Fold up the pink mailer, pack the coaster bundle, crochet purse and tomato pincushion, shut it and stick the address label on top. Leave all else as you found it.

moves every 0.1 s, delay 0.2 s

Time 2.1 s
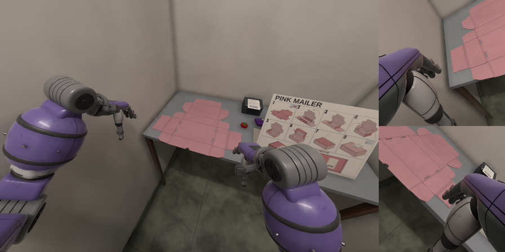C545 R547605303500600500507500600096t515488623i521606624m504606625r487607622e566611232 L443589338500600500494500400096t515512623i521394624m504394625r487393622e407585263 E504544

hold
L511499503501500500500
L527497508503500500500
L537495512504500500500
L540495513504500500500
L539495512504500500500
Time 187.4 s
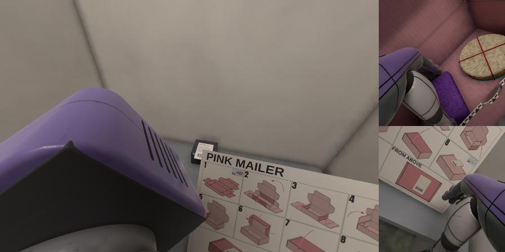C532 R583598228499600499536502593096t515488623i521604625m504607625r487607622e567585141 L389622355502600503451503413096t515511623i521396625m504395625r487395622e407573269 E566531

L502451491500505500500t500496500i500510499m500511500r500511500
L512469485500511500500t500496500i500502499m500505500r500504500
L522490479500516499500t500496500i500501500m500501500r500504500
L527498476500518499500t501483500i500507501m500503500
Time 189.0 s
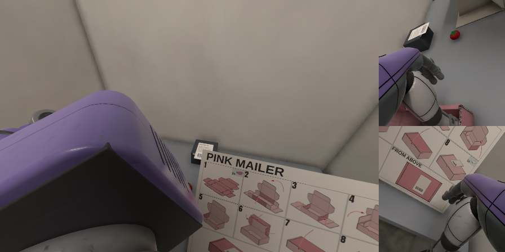C532 R583598228499600499536502593096t515488623i521604625m504607625r487607622e567585141 L429599331503600501402503481070t515495625i521411625m504411625r487410622e404567258 E566531

L545501498500511500500
L548501497500506500500
L552502495
L553502494
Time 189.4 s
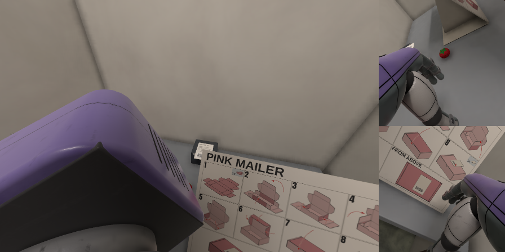C532 R583598228499600499536502593096t515488623i521604625m504607625r487607622e567585141 L447599330503600500400503504070t515495625i521411625m504411625r487410622e404568266 E566531

L553503494500499499500
L553506495500498499500
L551509496500497499500
L551512495500497499500
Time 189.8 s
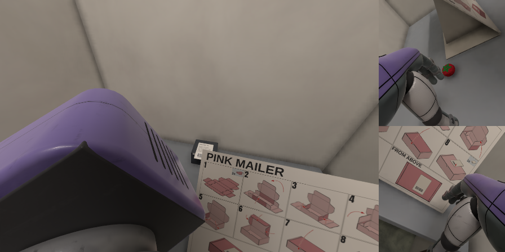C532 R583598228499600499536502593096t515488623i521604625m504607625r487607622e567585141 L470600328503600499400503506070t515495625i521411625m504411625r487410622e406572274 E566531

L549515495501496499500
L540513496501496499500
L528509498500497499500
L514505500500498499500
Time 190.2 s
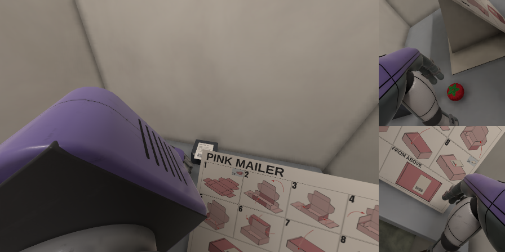C532 R583598228499600499536502593096t515488623i521604625m504607625r487607622e567585141 L492605325503600500400503501070t515495625i521411625m504411625r487410622e410575286 E566531

hold
L500500500
L500500500
hold
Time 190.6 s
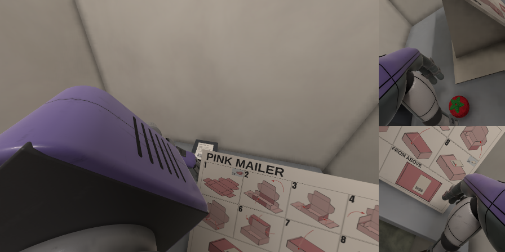C532 R583598228499600499536502593096t515488623i521604625m504607625r487607622e567585141 L500608325503600500400503498070t515495625i521411625m504411625r487410622e413577291 E566531

hold
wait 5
L500511499
L500522499
L500526500e503510490
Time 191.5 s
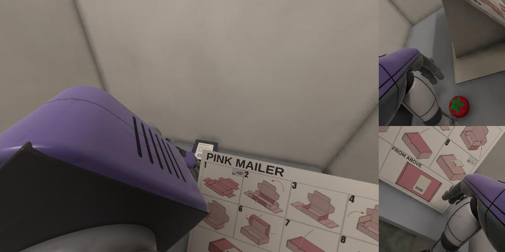C532 R583598228499600499536502593096t515488623i521604625m504607625r487607622e567585141 L500608325504600500400504498070t515495625i521411625m504411625r487410622e413577291 E566531

L500526500
L500521500
L500515500
L500508500
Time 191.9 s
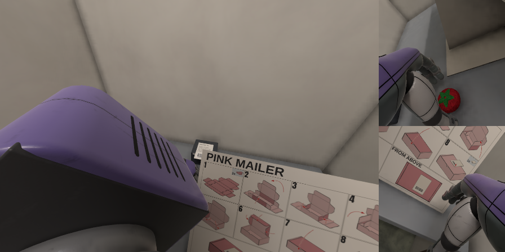C532 R583598228499600499536502593096t515488623i521604625m504607625r487607622e567585141 L500619325504600500400503498070t515495625i521411625m504411625r487410622e414581287 E566531

hold
hold
hold
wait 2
Li500502500m500502500r500501500
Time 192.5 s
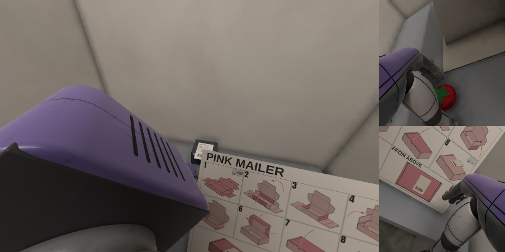C532 R583598228499600499536502593096t515488623i521604625m504607625r487607622e567585141 L500622325504600500400504498070t515495625i521411625m504411625r487410622e414582286 E566531

Lt500496500i500505500m500505500r500504500
Li500506500
Li500505500m500505500r500504500
Lt500497500i500505500m500505500r500504500
Lt500497500i500505500m500505500r500505500
Lt500497500i500505500m500505500r500505500
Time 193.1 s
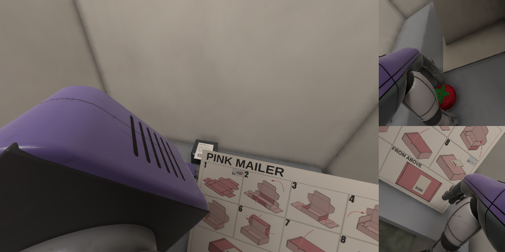C532 R583598228499600499536502593096t515488623i521604625m504607625r487607622e567585141 L500622325504600500400504498060t515492625i521417625m504417625r488415622e414582286 E566531

Lt500496500i500505500m500505500r500505500
Lt500496500i500505500m500505500r500505500
Lt500496500i500505500m500505500r500505500
Lt500496500i500505500m500505500r500506500
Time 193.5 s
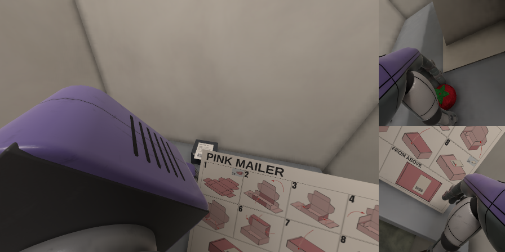C532 R583598228499600499536502593096t515488623i521604625m504607625r487607622e567585141 L500622325504600500400504498050t515488625i521423625m504423625r488421622e414582286 E566531

Lt500495500i500505500m500505500r500506500
Lt500495500i500505500m500505500r500506500
Lt500500499i500502500m500505500r500506500
Lt500494499i500502499m500501499r500506500
